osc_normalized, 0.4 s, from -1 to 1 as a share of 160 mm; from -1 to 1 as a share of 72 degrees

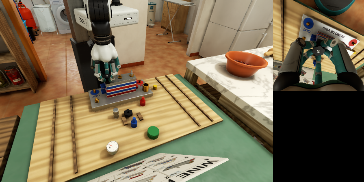R 428 -158 142, 0 0 -100, 72 70 0, 32, tips 0 -25 146, 23 -8 146, 14 19 146, -14 19 146, -23 -7 146. Base. Camera 914 -370 481, -61 48 -63, 60 80 3

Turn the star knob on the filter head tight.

[0.000, 0.002, 0.001, 0.004, -0.003, -0.639, 0.78, 0.000, 0.000, 0.000, 0.000, 0.000, 0.000, 0.000, 0.000, 0.000, 0.000, 0.000, 0.000, 0.000, 0.000, 0.000, 0.000, 0.000, 0.000]
